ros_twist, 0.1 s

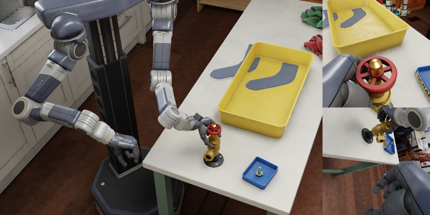R 480 -216 176, 33 -6 -94, 19 98 0, 15, tips 15 26 124, 15 68 126, 7 43 74, -10 40 66, -21 39 60. L 534 130 121, 50 24 -83, 43 -90 0, 48, tips 15 -15 125, 21 -78 126, 4 -79 126, -13 -73 122, -28 -75 109. Base. Camera 1486 -619 1405, -65 36 -67, 54 84 -7

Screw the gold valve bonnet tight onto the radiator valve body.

right_twist: {linear: {x: 0.000, y: 0.000, z: 0.000}, angular: {x: 0.00, y: 0.00, z: 0.00}}
right_gripper: {position: 0.015}
right_thumb: {thumb_x: 0.000, thumb_y: 0.000, thumb_z: 0.000}
right_index: {index_x: 0.000, index_y: 0.000, index_z: 0.000}
right_middle: {middle_x: 0.000, middle_y: 0.000, middle_z: 0.000}
right_ring: {ring_x: 0.000, ring_y: 0.000, ring_z: 0.000}
right_little: {little_x: 0.000, little_y: 0.000, little_z: 0.000}
left_twist: {linear: {x: 0.000, y: 0.000, z: 0.000}, angular: {x: 0.00, y: 0.00, z: 0.00}}
left_gripper: {position: 0.031}
left_thumb: {thumb_x: 0.007, thumb_y: -0.089, thumb_z: -0.051}
left_index: {index_x: -0.005, index_y: 0.055, index_z: -0.017}
left_middle: {middle_x: -0.001, middle_y: 0.032, middle_z: -0.013}
left_ring: {ring_x: 0.000, ring_y: 0.000, ring_z: 0.000}
left_little: {little_x: 0.000, little_y: 0.000, little_z: 0.000}
cmd_vel: {linear: {x: 0.000, y: 0.000}, angular: {z: 0.00}}
